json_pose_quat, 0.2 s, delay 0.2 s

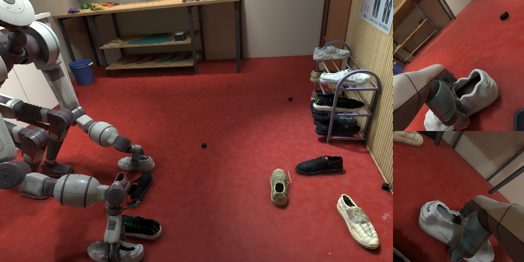R 741 -415 42, -11 0 -99, 6 -100 -1, 91, tips 22 2 153, 30 113 155, 6 114 155. L 565 216 45, -11 0 -99, 0 -100 0, 80, tips 21 -7 154, 30 -107 155, 6 -108 155. Base. Camera 1390 -1088 1109, -25 82 -51, 97 22 -11
{"right": {"position": [0.741, -0.415, 0.042], "rotation": [0.001, -0.998, -0.031, 0.056], "gripper": 0.091, "thumb": [0.022, 0.002, 0.153], "index": [0.030, 0.113, 0.155], "middle": [0.006, 0.114, 0.155]}, "left": {"position": [0.565, 0.216, 0.045], "rotation": [0.002, -0.998, 0.001, 0.057], "gripper": 0.080, "thumb": [0.021, -0.007, 0.154], "index": [0.030, -0.107, 0.155], "middle": [0.006, -0.108, 0.155]}, "base": [0.000, 0.000, 0.000]}

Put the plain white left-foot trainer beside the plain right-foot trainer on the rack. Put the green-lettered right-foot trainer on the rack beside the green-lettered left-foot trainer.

{"right": {"position": [0.741, -0.414, 0.038], "rotation": [0.000, -0.998, -0.031, 0.053], "gripper": 0.066, "thumb": [0.022, 0.011, 0.153], "index": [0.030, 0.106, 0.154], "middle": [0.006, 0.109, 0.154]}, "left": {"position": [0.565, 0.216, 0.041], "rotation": [0.001, -0.999, 0.001, 0.054], "gripper": 0.061, "thumb": [0.022, -0.023, 0.154], "index": [0.029, -0.097, 0.155], "middle": [0.005, -0.101, 0.154]}}
